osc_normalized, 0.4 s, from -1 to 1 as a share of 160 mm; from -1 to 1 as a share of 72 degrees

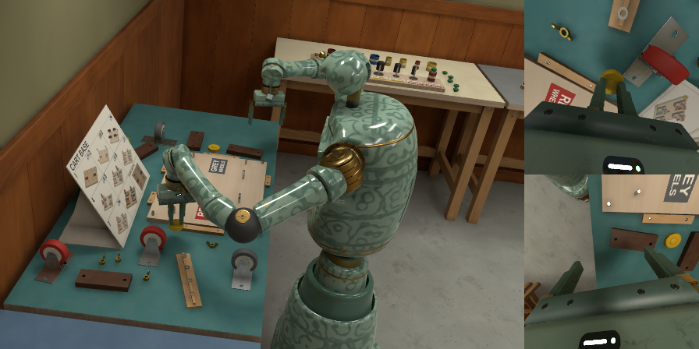R 390 -345 156, 0 0 -100, 92 39 0, 110. L 531 279 72, -1 -1 -100, 87 49 -1, 20. Base. Camera 107 1611 1073, 12 -86 -50, -97 -20 12

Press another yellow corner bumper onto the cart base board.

[0.000, 0.000, 0.000, 0.000, 0.000, 0.000, -1.00, 0.465, -0.341, 0.006, 0.000, 0.000, 0.000, 1.00, 0.000, 0.000, 0.000]
